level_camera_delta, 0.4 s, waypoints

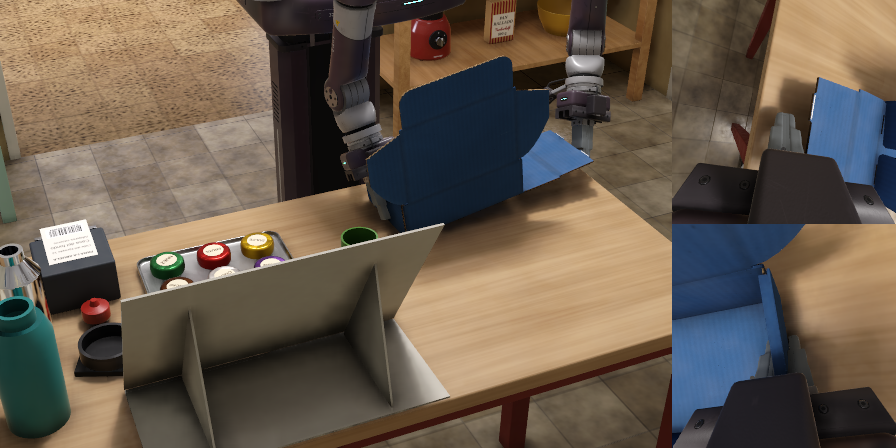R 78 937 1507, 33 85 -41, -91 16 -39, 13. L 447 924 1661, -7 81 -59, -87 -34 -36, 0. Base. Camera 963, -1 54 84, 100 2 0

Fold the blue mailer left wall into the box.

R501501500495500510494 L465459485505500487501 B500500500
